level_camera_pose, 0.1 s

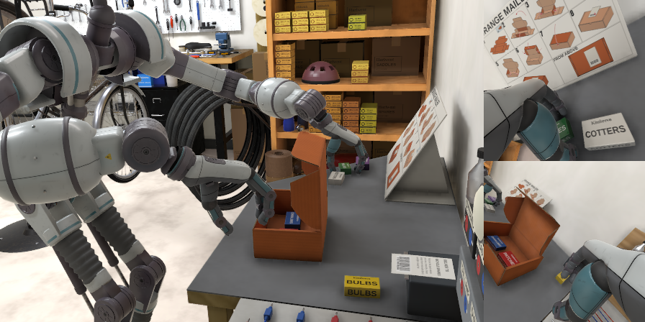R -21 416 861, 26 96 6, 94 -26 20, 50, tips 21 23 153, 29 93 155, 6 93 154. L 322 571 1540, 0 100 0, -100 0 4, 62, tips 21 -17 153, 30 -100 155, 6 -99 155. Base. Camera 591, -2 32 95, 100 6 0
R495604465526596506594474520050t500500500i500500500m500500500 L581643635500600500400500504062t500500500i500500500m500500500 B500500500

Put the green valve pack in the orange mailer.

R495604465526597506594474520050i500499500 L581643635500600500400500504053t500495500i500504500m500505500
